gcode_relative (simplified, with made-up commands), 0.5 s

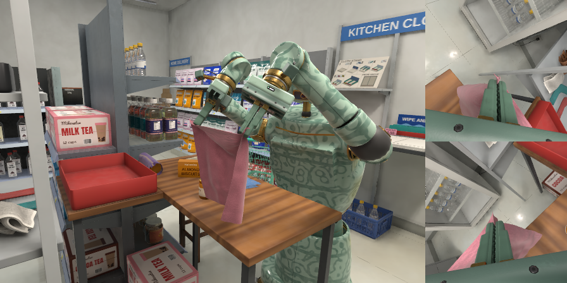R 712 -54 281, 64 -9 -76, -57 -73 -39, 2. L 738 144 284, 64 -8 -76, 44 -78 45, 2. Base. Camera 1176 509 374, -67 -72 -20, -74 68 2

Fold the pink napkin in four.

T1 G91 G1 X39.0 Y-7.1 Z-33.0 A2.0 B-2.1 C-2.8 S2.3
T2 G91 G1 X39.7 Y-5.2 Z-32.9 A-0.4 B-1.9 C-0.1 S1.2
